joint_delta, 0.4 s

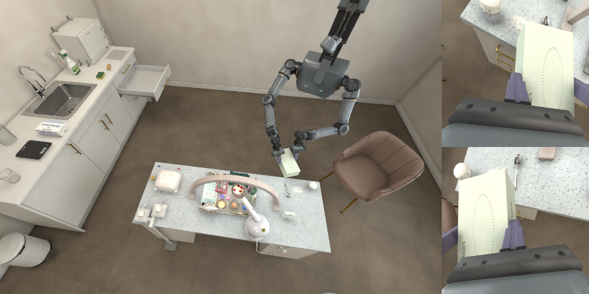R joints 58 11 -63 49 -52 -15 -121, 657 1 840, 29 48 -83, 73 -67 -13, 0. L joints 30 17 -51 90 -18 -86 -75, 563 103 838, 51 24 -83, 60 -79 14, 0. Torso joints 445. Base. Camera 1632 2 2246, -50 -29 -82, -50 87 0

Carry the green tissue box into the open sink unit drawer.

R501495501496498506498501 L503499502498500505499500 B455467493
